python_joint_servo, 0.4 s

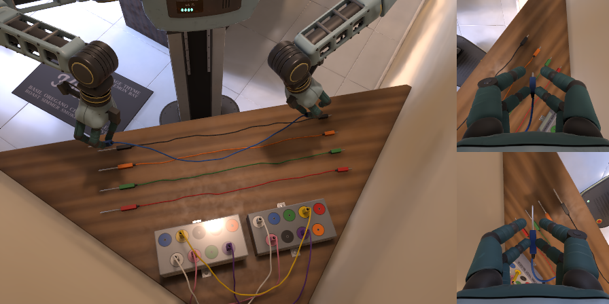R joints 127 71 -119 128 -94 94 91, 408 -314 189, 16 -25 -95, -77 57 -28, 18, tips 19 -17 131, 19 17 131, -19 11 130, -19 -11 129. L joints 122 36 -120 115 -81 98 109, 414 222 179, 0 47 -88, 77 56 30, 21, tips 19 19 131, 19 -19 131, -19 -11 129, -19 11 129. Torso joints 742. Base. Camera 819 -126 906, -40 13 -91, 22 98 5
right.servo_j([2.208, 1.241, -2.074, 2.241, -1.639, 1.646, 1.591])
right.gripper.move(0.018)
right.move_thumb(0.019, -0.017, 0.131)
right.move_index(0.019, 0.017, 0.131)
right.move_middle(-0.019, 0.011, 0.130)
right.move_ring(-0.019, -0.011, 0.129)
left.servo_j([2.125, 0.636, -2.096, 2.000, -1.410, 1.704, 1.897])
left.gripper.move(0.021)
left.move_thumb(0.019, 0.019, 0.131)
left.move_index(0.019, -0.019, 0.131)
left.move_middle(-0.019, -0.011, 0.129)
left.move_ring(-0.019, 0.011, 0.129)
torso.move(0.742)
base.move(0.000, 0.000, 0.000)

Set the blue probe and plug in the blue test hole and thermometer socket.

right.servo_j([2.265, 1.189, -2.029, 2.011, -1.565, 1.466, 1.667])
right.gripper.move(0.019)
right.move_index(0.019, 0.018, 0.131)
right.move_middle(-0.019, -0.009, 0.119)
right.move_ring(-0.019, 0.009, 0.119)
left.servo_j([2.147, 0.616, -2.022, 1.777, -1.382, 1.580, 1.963])
left.move_thumb(0.019, 0.018, 0.131)
left.move_middle(-0.019, 0.008, 0.118)
left.move_ring(-0.019, -0.009, 0.118)
torso.move(0.740)
